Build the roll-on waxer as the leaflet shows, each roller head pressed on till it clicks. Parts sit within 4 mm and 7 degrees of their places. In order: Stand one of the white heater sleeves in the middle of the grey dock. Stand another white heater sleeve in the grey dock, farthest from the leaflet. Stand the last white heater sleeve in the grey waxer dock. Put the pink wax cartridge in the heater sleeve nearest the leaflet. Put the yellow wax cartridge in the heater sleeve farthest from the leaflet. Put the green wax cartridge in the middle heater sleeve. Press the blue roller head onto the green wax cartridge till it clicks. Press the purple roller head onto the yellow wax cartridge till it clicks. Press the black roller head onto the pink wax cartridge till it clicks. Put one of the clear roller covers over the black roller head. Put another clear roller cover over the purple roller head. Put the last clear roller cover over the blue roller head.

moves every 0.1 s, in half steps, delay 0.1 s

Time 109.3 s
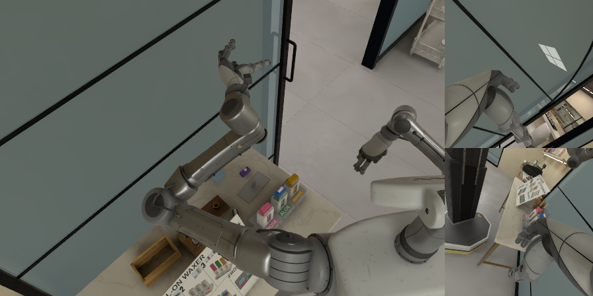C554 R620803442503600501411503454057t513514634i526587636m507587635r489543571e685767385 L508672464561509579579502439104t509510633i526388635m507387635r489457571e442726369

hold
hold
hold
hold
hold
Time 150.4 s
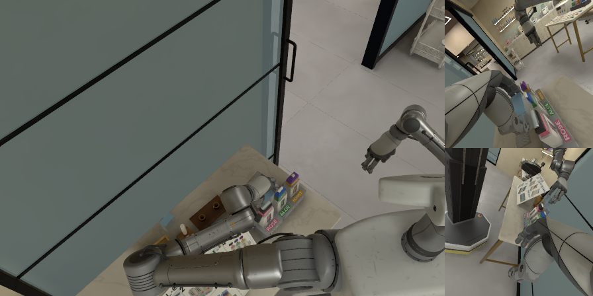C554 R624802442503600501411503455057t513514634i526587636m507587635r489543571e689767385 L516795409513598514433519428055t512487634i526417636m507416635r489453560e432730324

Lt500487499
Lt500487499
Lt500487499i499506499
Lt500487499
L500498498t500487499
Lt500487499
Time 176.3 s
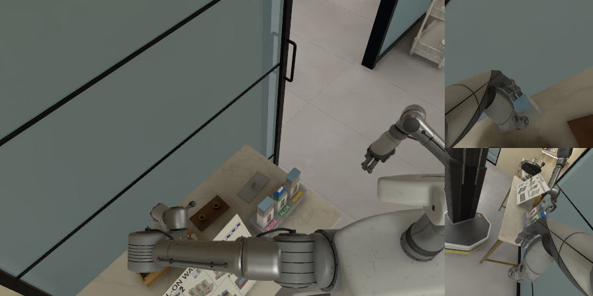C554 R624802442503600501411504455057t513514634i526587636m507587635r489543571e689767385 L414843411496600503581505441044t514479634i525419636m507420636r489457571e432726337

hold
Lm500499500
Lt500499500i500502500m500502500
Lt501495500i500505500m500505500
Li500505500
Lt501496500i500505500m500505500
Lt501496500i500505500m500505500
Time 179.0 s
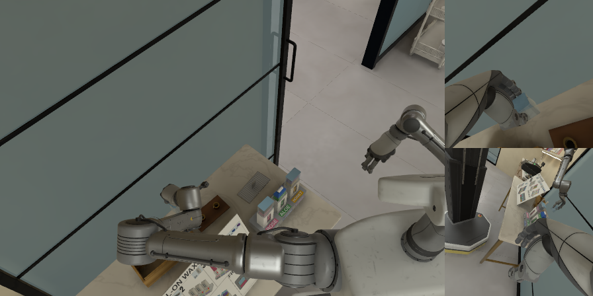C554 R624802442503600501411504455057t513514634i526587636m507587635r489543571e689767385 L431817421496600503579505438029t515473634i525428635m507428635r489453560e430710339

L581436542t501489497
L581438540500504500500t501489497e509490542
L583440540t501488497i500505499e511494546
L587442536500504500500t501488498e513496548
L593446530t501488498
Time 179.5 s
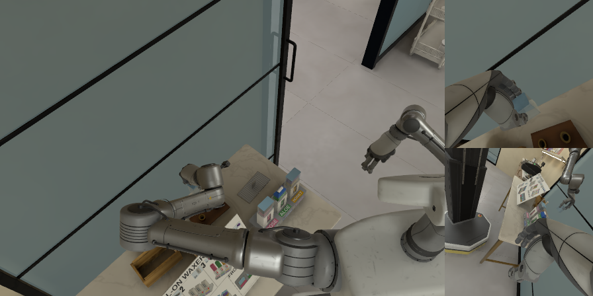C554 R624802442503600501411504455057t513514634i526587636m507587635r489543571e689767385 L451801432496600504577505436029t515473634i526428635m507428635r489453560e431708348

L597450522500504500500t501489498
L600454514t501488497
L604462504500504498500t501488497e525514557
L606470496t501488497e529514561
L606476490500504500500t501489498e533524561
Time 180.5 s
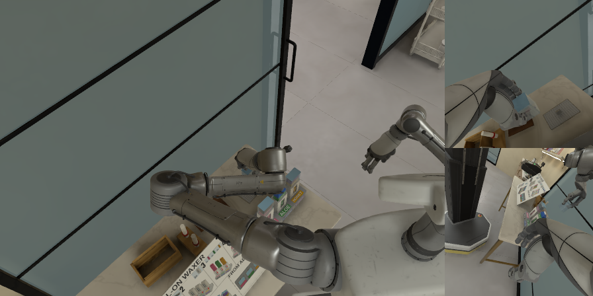C554 R624802442503600501411504455057t513514634i526587636m507587635r489543571e689767384 L505784433497600504573505432029t515473634i526428635m507428635r489453560e446718376

L601518470500504500500e569556558
L593532470500504500500e571560550
L567542476e555552531
L538544485500502498500e532538511
L516532492
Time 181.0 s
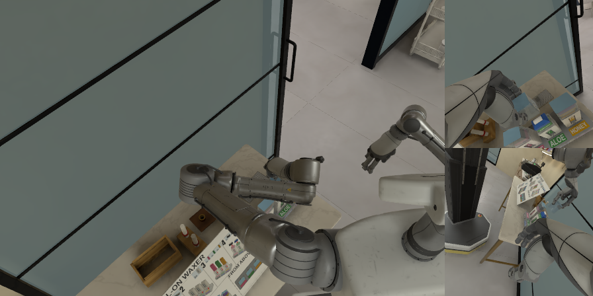C554 R624803442503600501411503455057t513514634i526587636m507587635r489543571e689767385 L529791426497600504571505430029t515473634i526428635m507428635r489453560e462732389

L504518494
L500506498
hold
hold
hold
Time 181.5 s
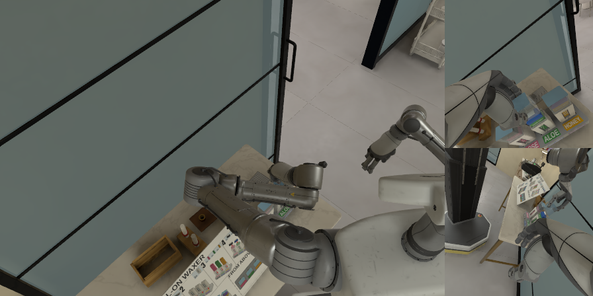C554 R624802442503600501411503455057t513514634i526587636m507587635r489543571e689767384 L531796425498600504571504429029t515473634i526428635m507428635r489453560e464736389

hold
hold
L498498496
L496500496
hold
hold
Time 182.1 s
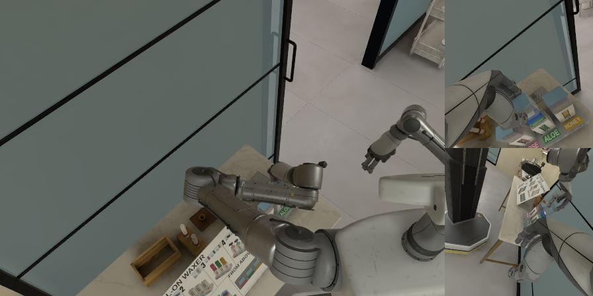C554 R624802442503600501411503455057t513514634i526587636m507587635r489543571e689767384 L531796425498600504571504429029t515473634i526428635m507428635r489453560e464736389

hold
L498502498498500500500
L496506500
L498512500
L498520498
L500526496
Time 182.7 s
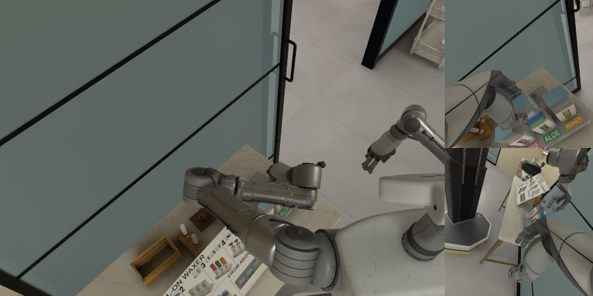C554 R624802442503600501411503455057t513514634i526587636m507587635r489543571e689767384 L530798425498600503571503429029t515473634i526428635m507428635r489453560e464736388

L500532496
L500540498e506516496
L498548498e506516496
L500540498
L500528496
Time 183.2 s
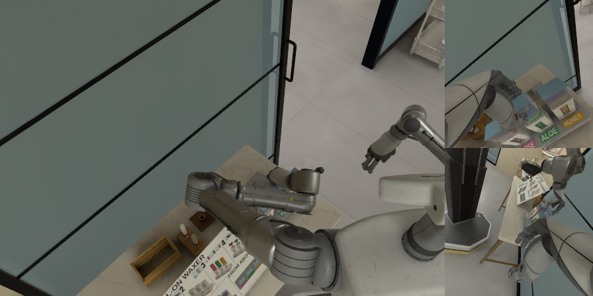C554 R624802442503600501411503455057t513514634i526587636m507587635r489543571e689767384 L530807425498600503571503429029t515473634i526428635m507428635r489453560e465740387

L500512498
hold
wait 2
Lt501491498i499504499m500504499
Lt500497500i500501500m500501500
Lt500501500i500499500m500499500
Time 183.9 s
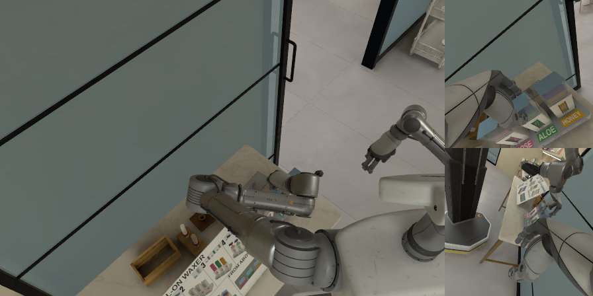C554 R624802442503600501411503455057t513514634i526587636m507587635r489543571e689767385 L530811425498600503571503429029t515473634i526428635m507428635r489453560e466742386

hold
Li500499500m500499500
Lt500501500i500499500m500499500
Lt500503500i500497500m500497500
Lt499505500i500495500m500494500r500502503
Lt499503500i500495500r500501505
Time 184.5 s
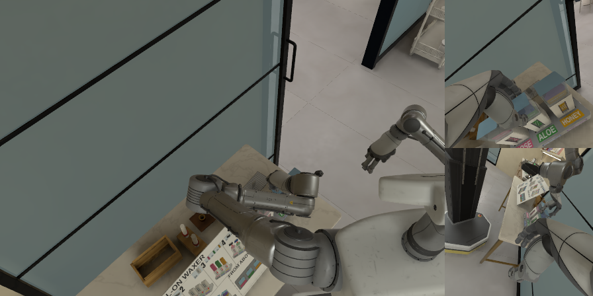C554 R624802442503600501411503455057t513514634i526587636m507587635r489543571e689767385 L530811425498600503571503429034t514476634i526425635m507426635r489453560e466742386

Lt500501500r500501506
L500500498r500501506
Lr500501505
Lr500502504
Lr500501503
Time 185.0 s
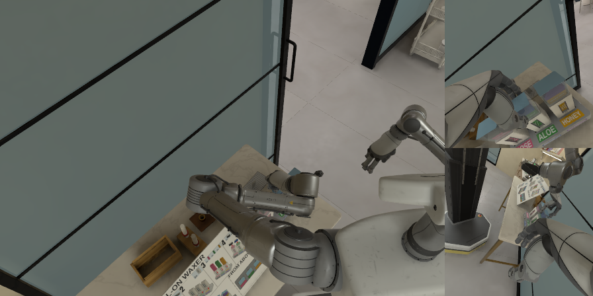C554 R624802442503600501411503455057t513514634i526587636m507587635r489543571e689767385 L530812425498600503571503429042t514478634i526421635m507421635r489455568e466742386

hold
L500494496t500502500i500498500m500498500
L500474498t499505500i500494500m500494500
L500450498t499508500i500491500m500491500
L500426498t498510500i500490500m500490500e490462514
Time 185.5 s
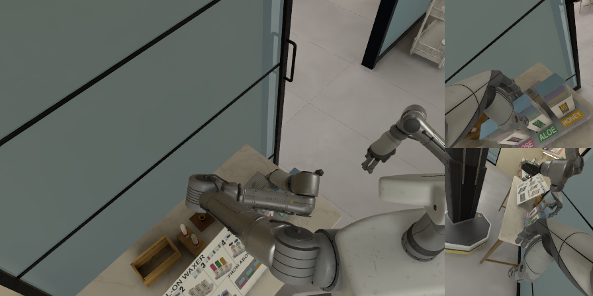C554 R624802442503600501411503455057t513514634i526587636m507587635r489543571e689767385 L530808425498600503571503429049t513482634i526417635m507416635r489456571e465742386

L500414498t498511500i500490500m500490500e490454518
L500410498t498511500i500489500m500489500e492454518
L500412498t498511500i500489500m500489500e493444522
L500422498t498511500i500489500m500489500e495428528
L500438498t498511500i500490500m500489500e499426528
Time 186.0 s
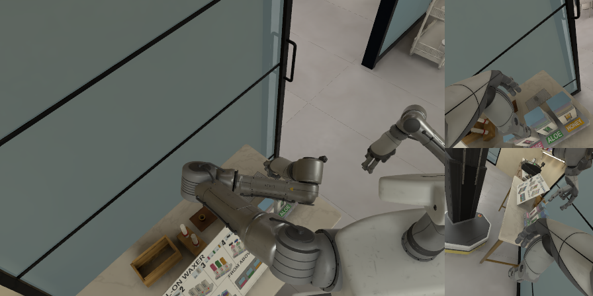C554 R624802442503600501411503455057t513514634i526587636m507587635r489543571e689767384 L530786425499600503570504429084t510499634i526399636m507399635r489456571e463730390

L500466498t499509499i500491499m500490500e500456516
L500486498t499506499e500482506
hold
hold
hold
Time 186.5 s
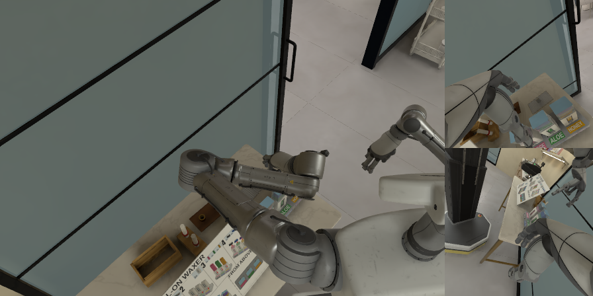C554 R624802442503600501411503455057t513514634i526587636m507587635r489543571e689767384 L530780425498600503571503429104t509510633i526388635m507388635r489456571e463720394

hold
hold
hold
hold
hold
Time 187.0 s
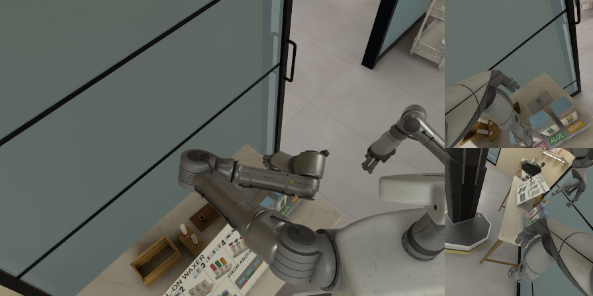C554 R624802442503600501411503455057t513514634i526587636m507587635r489543571e689767384 L530780425498600503571503429104t509510633i526388635m507388635r489456571e463721394

hold
hold
hold
hold
hold
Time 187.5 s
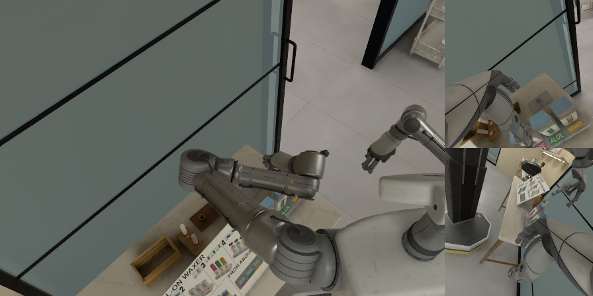C554 R624802442503600501411503455057t513514634i526587636m507587635r489543571e689767384 L530780425498600503571503429104t509510633i526388635m507388635r489456571e463721394

done
